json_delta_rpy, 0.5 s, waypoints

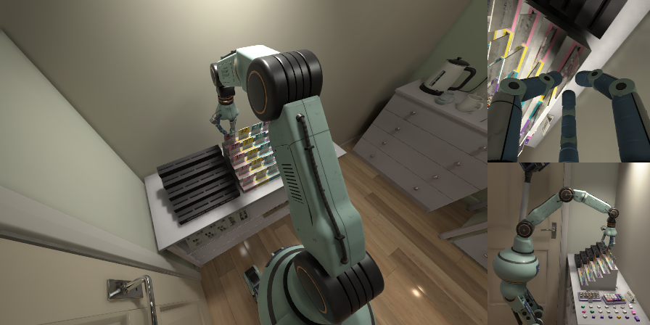R 573 -45 1022, -4 1 -100, 100 0 -4, 19, tips 0 -18 146, 15 9 146, -15 9 147. Base. Head -29 52. Camera 38 174 1525, 54 -30 -79, -48 -88 0

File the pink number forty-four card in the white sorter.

{"arm": {"position": {"x": -31.6, "y": 0.3, "z": 56.4}, "grip": 0.35, "thumb": {"thumb_x": 0.0, "thumb_y": -15.0, "thumb_z": 0.0}, "index": {"index_x": 13.0, "index_y": 8.0, "index_z": 0.0}, "middle": {"middle_x": -14.0, "middle_y": 8.0, "middle_z": 0.0}}, "base": {"forward": -0.1, "left": -0.2, "turn_left": 0.0}, "head": {"pan": 0.1, "tilt": 0.0}}
